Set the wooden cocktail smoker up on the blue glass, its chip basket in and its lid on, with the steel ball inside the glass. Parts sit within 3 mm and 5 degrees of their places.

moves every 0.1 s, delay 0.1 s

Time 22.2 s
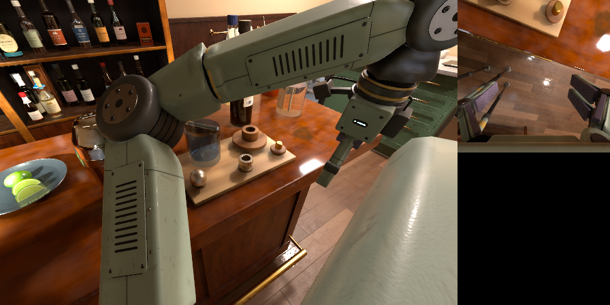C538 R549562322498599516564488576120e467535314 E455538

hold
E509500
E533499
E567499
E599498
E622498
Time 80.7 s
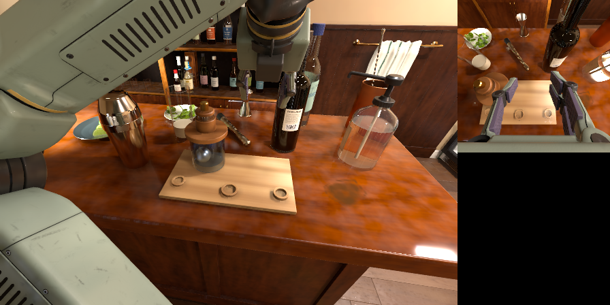C537 R514533340509579561599500486060e435532282 E508537

done
